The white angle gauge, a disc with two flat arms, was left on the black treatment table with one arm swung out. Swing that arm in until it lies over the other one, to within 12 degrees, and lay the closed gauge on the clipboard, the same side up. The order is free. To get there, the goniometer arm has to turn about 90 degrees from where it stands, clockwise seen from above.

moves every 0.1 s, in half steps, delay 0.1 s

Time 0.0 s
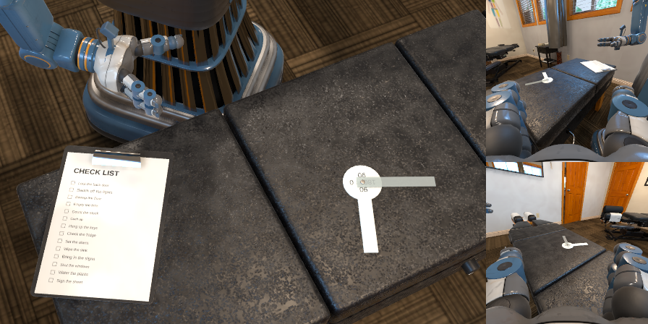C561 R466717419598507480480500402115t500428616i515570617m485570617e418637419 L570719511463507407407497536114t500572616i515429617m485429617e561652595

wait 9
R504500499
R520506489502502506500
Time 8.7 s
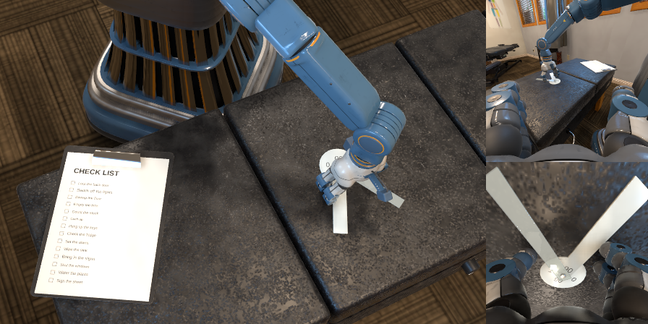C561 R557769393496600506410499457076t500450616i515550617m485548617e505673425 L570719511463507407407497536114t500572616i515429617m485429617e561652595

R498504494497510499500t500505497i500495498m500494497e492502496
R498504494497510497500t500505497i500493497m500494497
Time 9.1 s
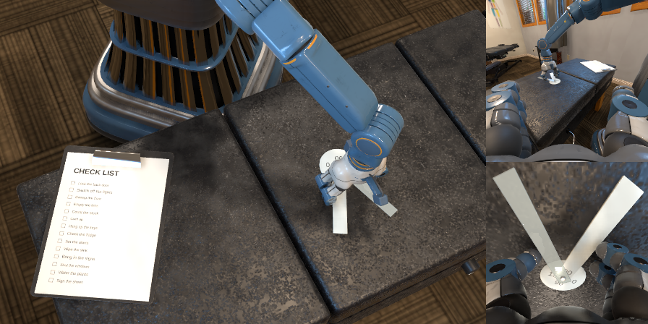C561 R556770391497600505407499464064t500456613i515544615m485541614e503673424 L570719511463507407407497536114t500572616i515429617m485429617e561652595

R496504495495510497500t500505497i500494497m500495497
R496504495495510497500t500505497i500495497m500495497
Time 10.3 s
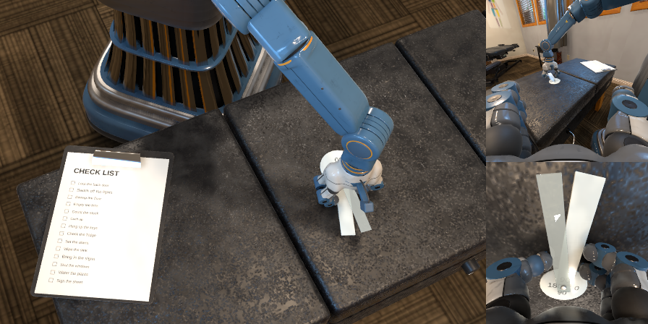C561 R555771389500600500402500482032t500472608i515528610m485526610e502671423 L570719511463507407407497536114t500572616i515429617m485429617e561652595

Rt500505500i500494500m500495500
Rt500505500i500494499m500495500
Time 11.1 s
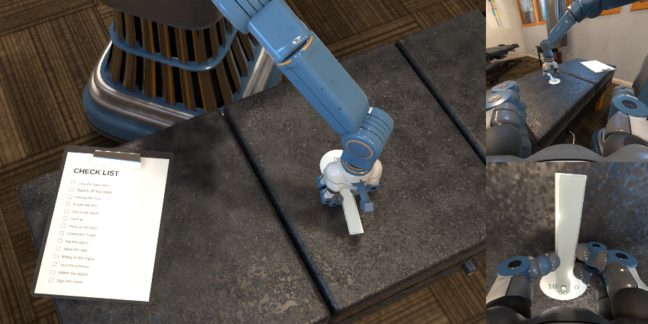C561 R555771389500600500402500482017t500480608i515520610m485520610e502671423 L570719511463507407407497536114t500572616i515429617m485429617e561652595

Rt500506494i500492495m500493495
R500500500t500506496i500493496m500494496
R500496500
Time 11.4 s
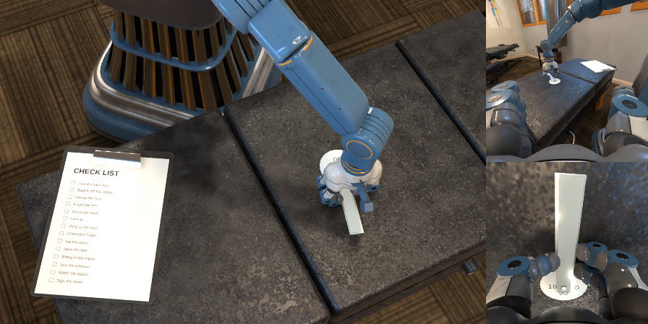C561 R555771389500600500402500482017t500480608i515520610m485519610e502671423 L570719511463507407407497536114t500572616i515429617m485429617e561652595

R500490500i500494497m500494497
R500484500
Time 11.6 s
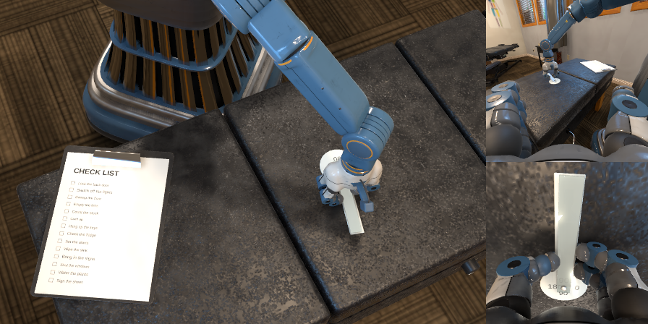C561 R555771389500600500402500482017t500480608i515519610m485519610e502671422 L570719511463507407407497536114t500572616i515429617m485429617e561652595

R500480500t500506496i500495497m500495497
R500480500
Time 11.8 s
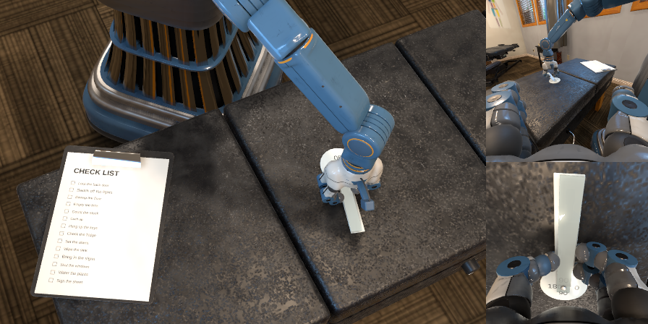C561 R555769389500600500402500482016t500480608i515519610m485519610e502669422 L570719511463507407407497536114t500572616i515429617m485429617e561652595

R500480500
R500482500
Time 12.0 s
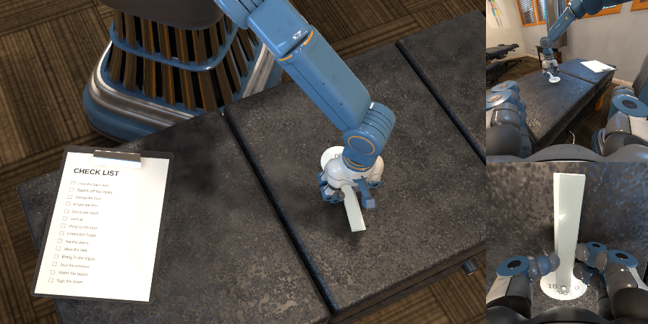C561 R555767389500600500402500482016t500480608i515519610m485519610e502667422 L570719511463507407407497536114t500572616i515429617m485429617e561652595

hold
Ri500496498
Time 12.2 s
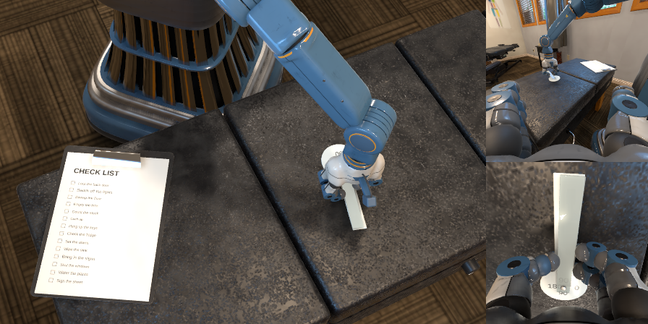C561 R555766389500600500402500482016t500480608i515519609m485519610e501666422 L570719511463507407407497536114t500572616i515429617m485429617e561652595

hold
hold
R475486496
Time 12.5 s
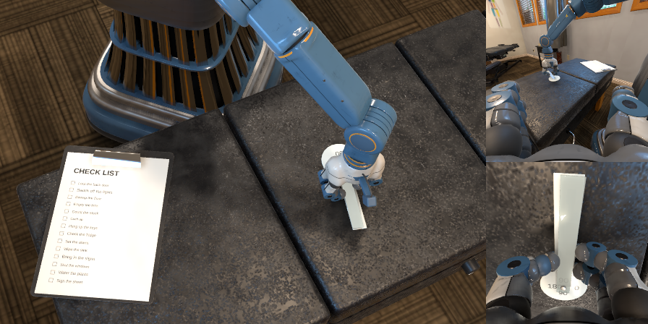C561 R555766389500600500402500482016t500480608i515519610m485519609e501666422 L570719511463507407407497536114t500572616i515429617m485429617e561652595

R446474489500498500500
R416470484
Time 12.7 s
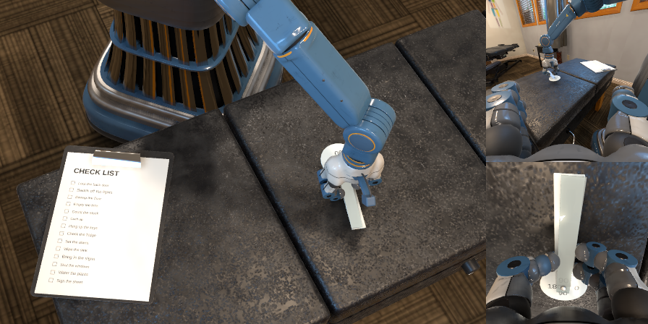C561 R551764388500600500402500482016t500480608i515519610m485519609e497660419 L570720511463507407407497536114t500572616i515429617m485429617e561652595

R397474482500496500500
R386480482500494500500
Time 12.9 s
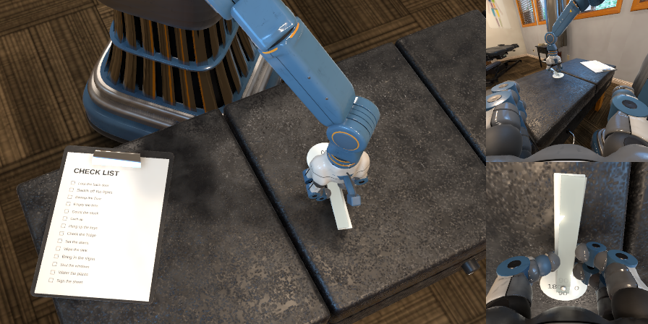C561 R541761386500600500402500481016t500480608i515519610m485519609e490653415 L570719511463507407407497536114t500572616i515429617m485429617e561652595

R384486480
R384490480503496501500
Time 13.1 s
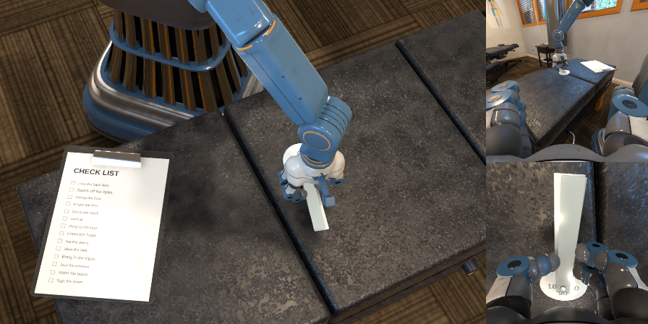C561 R529759384500600499402500479016t500480608i515519610m485519609e481647413 L570719511463507407407497537114t500572616i515429617m485429617e561652595

R382492481503494501500
R381494479500494500500
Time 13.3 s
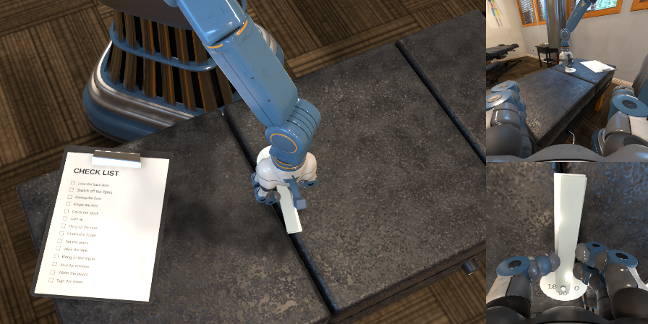C561 R516758382500600500403500477016t500480608i515519610m485519609e473644411 L570719511463507407407497536114t500572616i515429617m485429617e561652595

R383496478500494500500
R384498480
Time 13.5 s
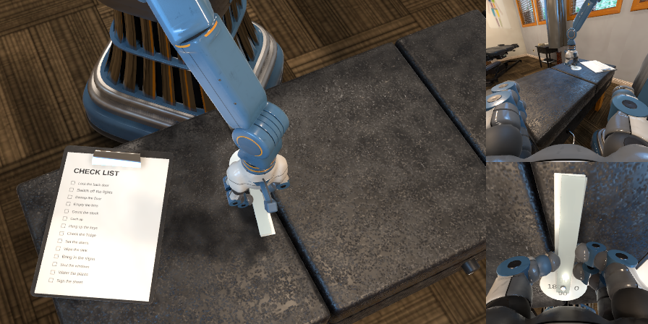C561 R503757380500600500403500475016t500480608i515519610m485519609e464641410 L570719511463507407407497537114t500572616i515429617m485429617e561652595

R382500481500496500500e430484498
R383500478500494500500
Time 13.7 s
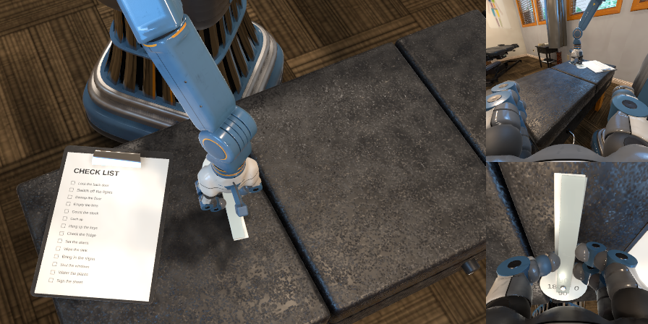C561 R490757378500600500404500474016t500480608i515519610m485519609e456639410 L570719511463507407407497536114t500572616i515429617m485429617e561652595

R384504480501494502500
R383506478500496500500
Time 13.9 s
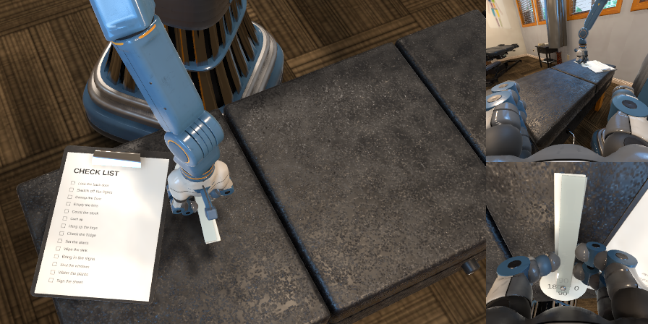C561 R477757376500600500404500471016t500480608i515519610m485519609e448639410 L570719511463507407407497536114t500572616i515429617m485429617e561652595

R383510478500496500500
R385516480500496500500
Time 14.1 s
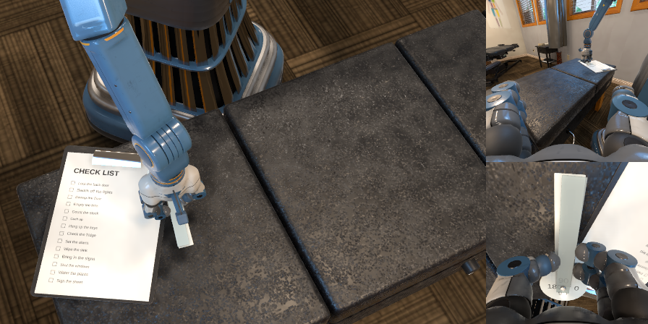C561 R464758374500600500405500470016t500480608i515519610m485518609e439640411 L570719511463507407407497536114t500572616i515429617m485429617e561652595

R395520483500496500500
R411526486500496500500
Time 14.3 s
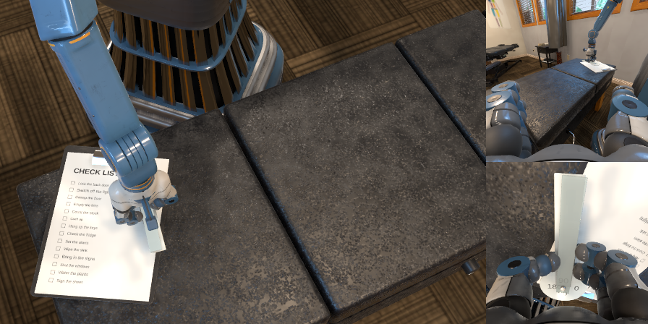C561 R452760372500600500405500468016t500480608i515519610m485518609e432643412 L570719511463507407407497536114t500572616i515429617m485429617e561652595

R428532488500496500500
R453534491
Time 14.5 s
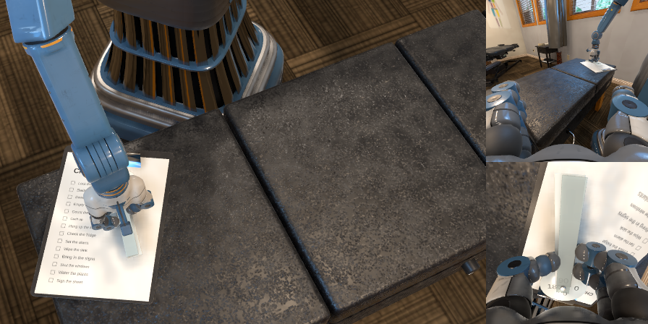C561 R443763370500600500406500466015t500481607i515519610m485517609e426647412 L570719511463507407407497536114t500572616i515429617m485429617e561652595

R473534494
R489526498
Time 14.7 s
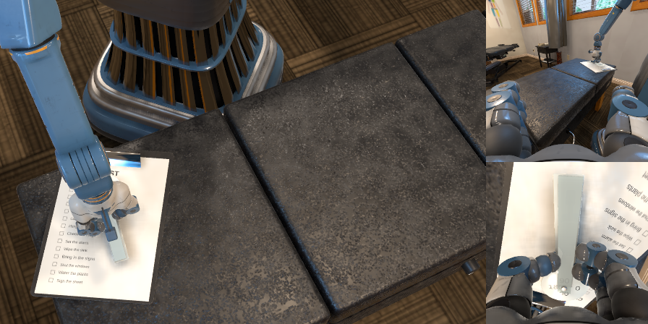C561 R438767369500600500406500466015t500481607i515519610m485517609e425651412 L570719511463507407407497536114t500572616i515429617m485429617e561652595

R496518501
R500508500
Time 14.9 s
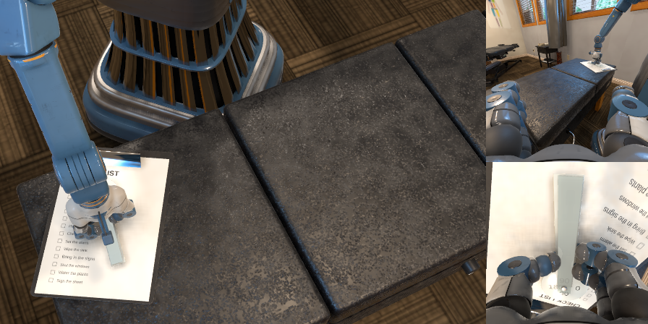C561 R437770369500600500406500466015t500481607i515519610m485517609e424653412 L570719511463507407407497536114t500572616i515429617m485429617e561652595

hold
hold
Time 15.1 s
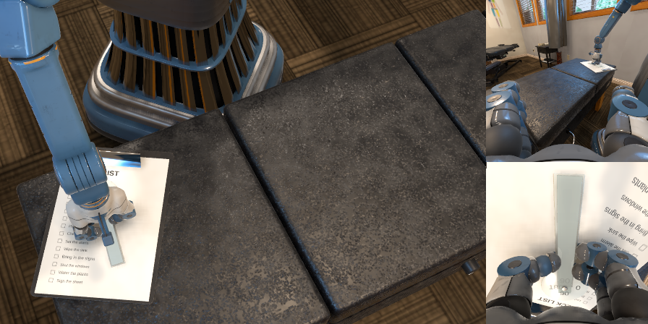C561 R437770369500600500406500466016t500480607i515520610m485518609e424653412 L570719511463507407407497536114t500572616i515429617m485429617e561652595

R500500500t500502499i500497498m500499499
Rt500501500i500499500m500499500
Rt500499500i500501500m500501500
Rt500498500i500502500m500502500
R500500500t500497500i500503500m500503500
Rt500496500i500504500m500504500
Rt500491500i500508499m500511500
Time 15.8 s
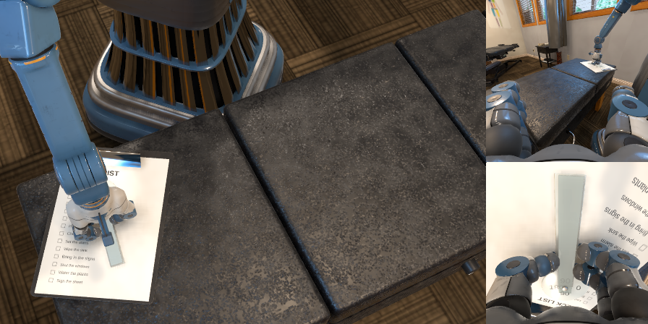C561 R437771369500600500406500466020t500479607i515522610m485520609e424653412 L570719511463507407407497536114t500572616i515429617m485429617e561652595

Rt500486501i500512500m500515500
Rt500482504i500516503m500523503
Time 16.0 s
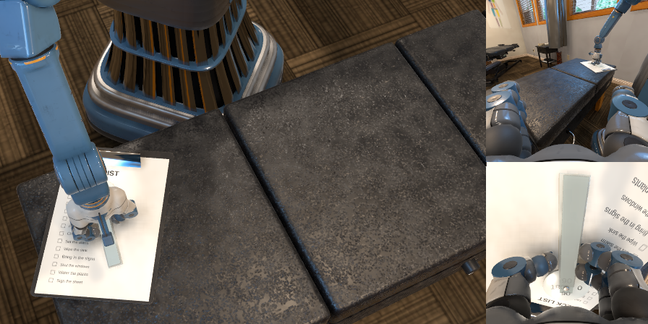C561 R437770369500600500406500466031t500473607i515527610m485526609e424653412 L570719511463507407407497536114t500572616i515429617m485429617e561652595

Rt500480507i500519507m500527506
Rt500482507m500516506
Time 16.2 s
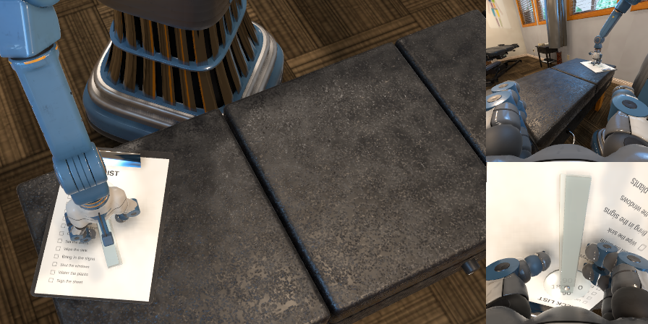C561 R437770369500600500406500466051t500464610i515536613m485539612e424653412 L570719511463507407407497536114t500572616i515429617m485429617e561652595

R501502502t500484506m500507505
R499496503t500485504i500509503e506490500
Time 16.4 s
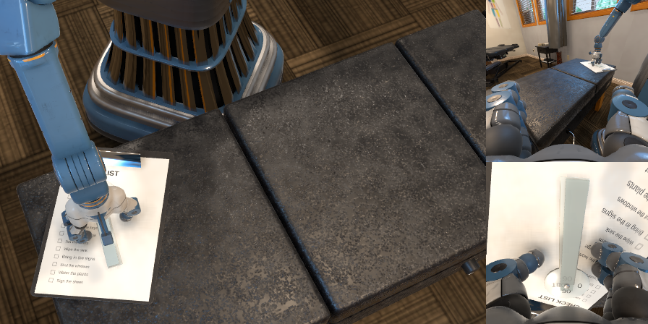C561 R437769369500600500406500466065t500456614i515541616m485547615e424652412 L570719511463507407407497536114t500572616i515429617m485429617e561652595

R501482504500500500500t500487502i500508502m500499502
R502454506492500501500t500497500i500507501
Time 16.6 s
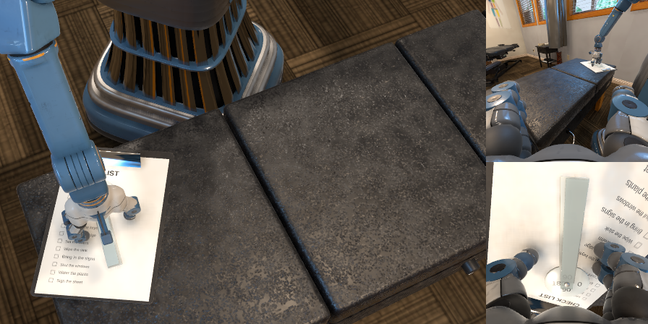C561 R437767369500600500406500466076t500447616i515546617m485547617e425650412 L570720511463507407407497536114t500572616i515429617m485429617e561652595

R501432508484500503500t500504499i500501500
R499442511482500504500t500507499i500498499m500499500
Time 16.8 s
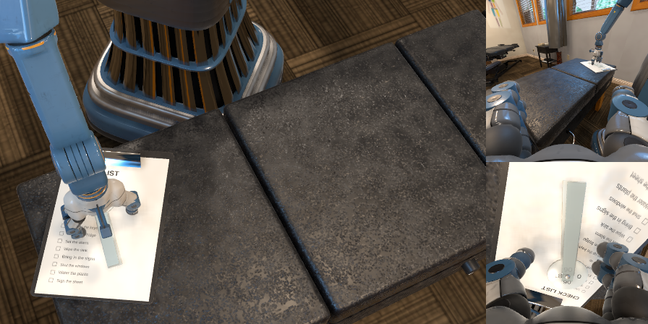C561 R437760370499600494406497466077t500447616i515548617m485546617e426641414 L570719511463507407407497536114t500572616i515429617m485429617e561652595

R502462512482498502500
R501470515482500502500
